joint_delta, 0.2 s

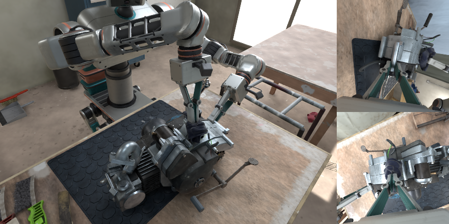R joints 135 18 -91 55 -130 122 6, 793 -215 223, 24 -6 -97, -20 -98 2, 2. L joints 98 8 -49 53 -106 86 5, 780 -69 115, 4 -85 -52, -9 -52 85, 17. Torso joints 130. Camera 1092 -624 654, -54 55 -64, 69 72 3

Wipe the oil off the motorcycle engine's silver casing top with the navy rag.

R500501499502500501500498 L500501501502501499489483 T499
